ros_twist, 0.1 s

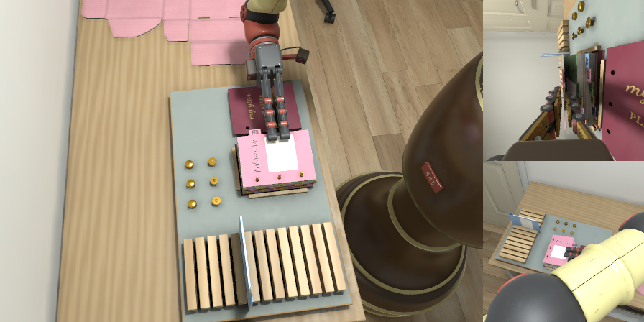R 471 -183 854, 18 96 -20, -4 -20 -98, 8. Base. Camera 670 167 1555, -14 -40 -91, -95 30 1

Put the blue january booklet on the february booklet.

twist: {linear: {x: -0.011, y: -0.080, z: 0.013}, angular: {x: 0.00, y: 0.00, z: 0.00}}
gripper: {position: 0.018}
cmd_vel: {linear: {x: 0.000, y: 0.000}, angular: {z: 0.00}}
